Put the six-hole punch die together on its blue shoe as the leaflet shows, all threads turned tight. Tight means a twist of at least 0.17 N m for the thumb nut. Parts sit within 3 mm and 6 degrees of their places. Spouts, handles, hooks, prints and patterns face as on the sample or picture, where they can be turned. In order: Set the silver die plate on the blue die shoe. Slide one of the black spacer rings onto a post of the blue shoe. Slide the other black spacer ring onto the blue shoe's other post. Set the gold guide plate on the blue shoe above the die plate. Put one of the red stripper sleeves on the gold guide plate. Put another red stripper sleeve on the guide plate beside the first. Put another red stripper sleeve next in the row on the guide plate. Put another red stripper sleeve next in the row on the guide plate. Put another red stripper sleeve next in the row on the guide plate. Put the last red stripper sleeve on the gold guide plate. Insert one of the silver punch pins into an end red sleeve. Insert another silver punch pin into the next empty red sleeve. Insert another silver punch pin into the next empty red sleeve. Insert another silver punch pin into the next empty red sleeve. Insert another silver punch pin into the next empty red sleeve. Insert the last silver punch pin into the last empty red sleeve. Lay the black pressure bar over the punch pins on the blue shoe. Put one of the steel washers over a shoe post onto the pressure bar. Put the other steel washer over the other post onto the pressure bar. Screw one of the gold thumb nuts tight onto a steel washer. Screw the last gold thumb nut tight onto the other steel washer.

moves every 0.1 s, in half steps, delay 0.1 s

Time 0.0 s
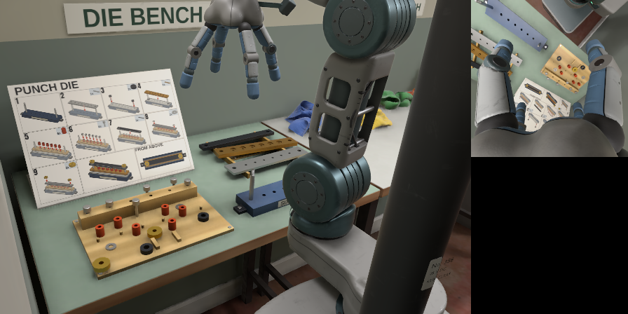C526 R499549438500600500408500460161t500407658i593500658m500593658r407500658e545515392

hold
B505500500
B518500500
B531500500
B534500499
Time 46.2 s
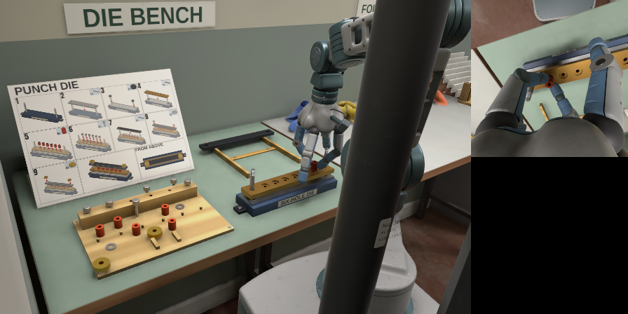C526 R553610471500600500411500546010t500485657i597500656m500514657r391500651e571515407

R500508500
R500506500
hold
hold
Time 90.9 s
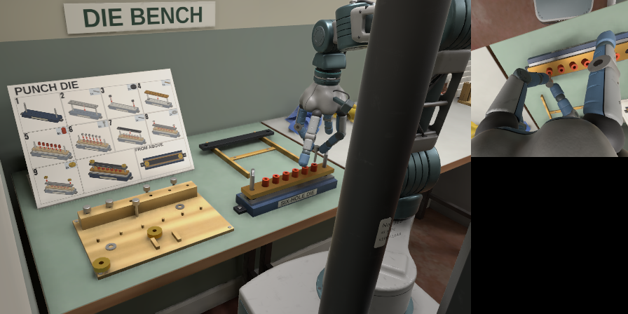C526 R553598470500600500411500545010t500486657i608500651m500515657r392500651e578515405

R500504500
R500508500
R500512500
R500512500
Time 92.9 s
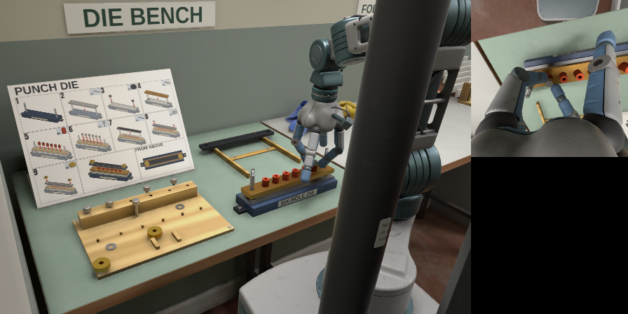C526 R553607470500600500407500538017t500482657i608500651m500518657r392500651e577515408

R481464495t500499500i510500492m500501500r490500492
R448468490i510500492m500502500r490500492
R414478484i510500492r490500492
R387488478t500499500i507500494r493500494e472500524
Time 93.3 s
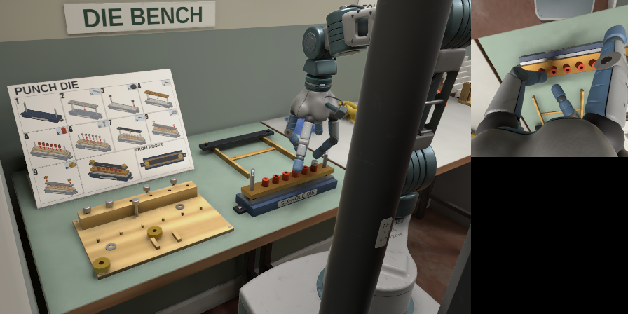C526 R546601469500600500407500538019t500481657i618500644m500519657r382500644e577515407

R374494473
R370498471
R367502475i501500499r499500499
R367506473i501500499r499500499
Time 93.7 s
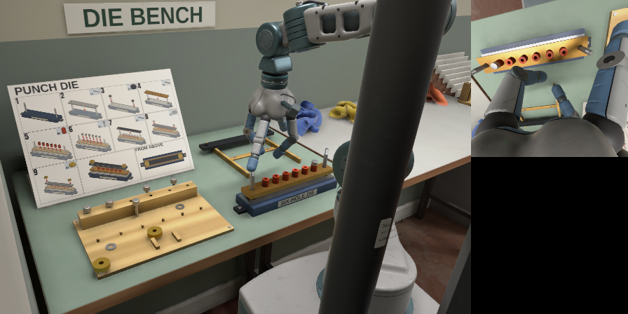C526 R519600463501600500407501538021t500480657i623500639m500520657r377500639e568515412

R369508473
R369510473
R369514473
R374518473
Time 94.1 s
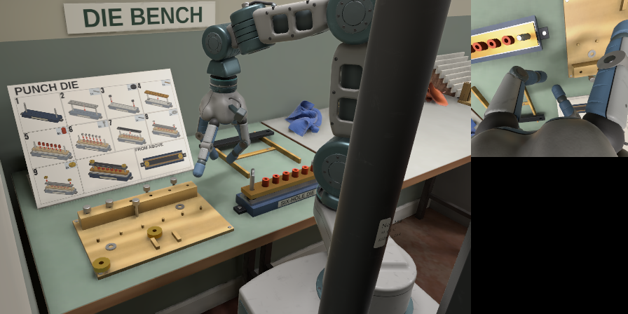C526 R492602458501600500407501538021t500480657i624500639m500520657r376500639e551515419

R381520476
R407526481
R436530487
R470536495
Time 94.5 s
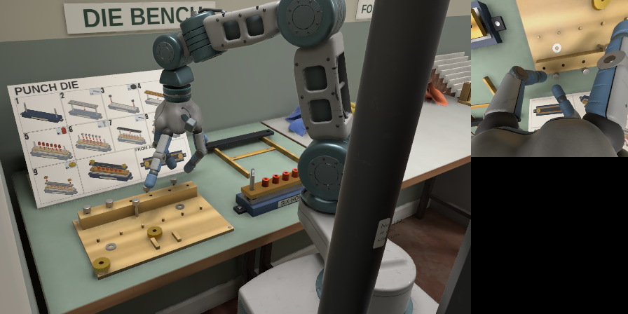C526 R469607453501600500407501538021t500480657i624500638m500520657r376500639e531517423

R492540499
R502532501
R502516501
R500506500
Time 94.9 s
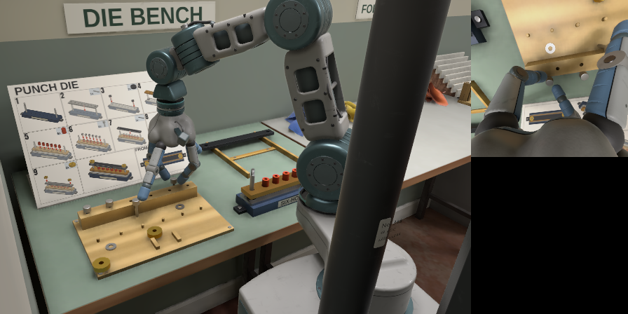C526 R467613453500600500407500538021t500480657i624500638m500520657r376500639e526519424

hold
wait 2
Rt500504500m500496500
hold
Rt500504500m500496500
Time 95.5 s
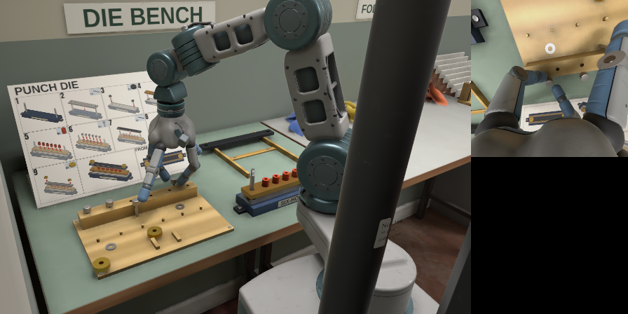C526 R467614453500600500407500538019t500481657i624500638m500519657r376500639e526519424

Rt500504500m500496500
Rt500502500m500498500
Rt500502499m500496498
Rt500504497i497500502m500491495r503500502
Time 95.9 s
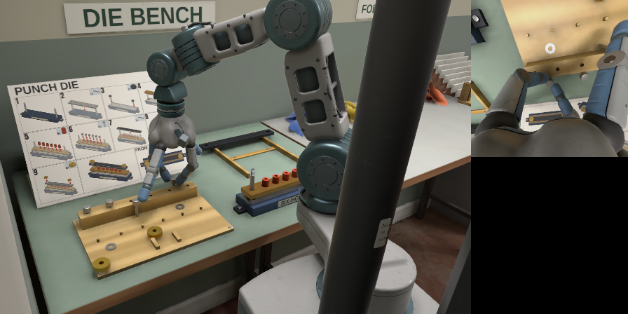C526 R467614453500600500407500538013t500485658i624500638m500516658r376500639e526519424

Rt500506496i493500506m500488493r507500506
R500494500m500489494
R500484500t500507497i493500505r507500505
R500464500i493500505m500490495r507500505
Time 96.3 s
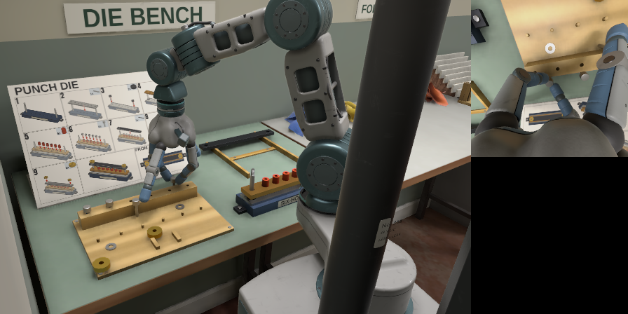C526 R467613453500600500407500538011t500485656i618500644m500514656r382500644e526519424

R500438500i493500505r507500505
R510428502i493500505r507500505
R530442505i493500505r507500505
R562460512500502500500i493500504r507500504
